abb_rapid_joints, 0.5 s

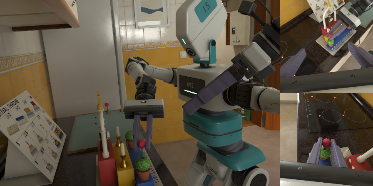R joints 111 -6 -101 78 -98 32 37, 507 288 151, 40 73 -56, 88 -47 1, 24. L joints 96 84 -44 82 -58 103 -33, 411 437 310, 50 -59 -64, -76 -65 0, 128. Torso joints 302. Base. Camera 713 867 450, -34 -92 -22, -93 36 -8
T_ROB_R: MoveAbsJ [110.7,-5.9,-101.0,78.3,-98.1,31.7,37.4], vmax, fine, tool0;
T_ROB_R: g_MoveTo 24.5;
T_ROB_L: MoveAbsJ [96.0,83.9,-44.4,81.8,-58.4,103.2,-32.5], vmax, fine, tool0;
T_ROB_L: g_MoveTo 128.0;
Set_torso [301.6];
Set_base [0.0,0.0,0.0];

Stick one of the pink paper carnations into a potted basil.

T_ROB_R: MoveAbsJ [110.6,-6.0,-100.8,78.1,-97.4,32.1,36.7], vmax, fine, tool0;
T_ROB_R: g_MoveTo 34.4;
Set_base [-0.1,-0.1,0.0];
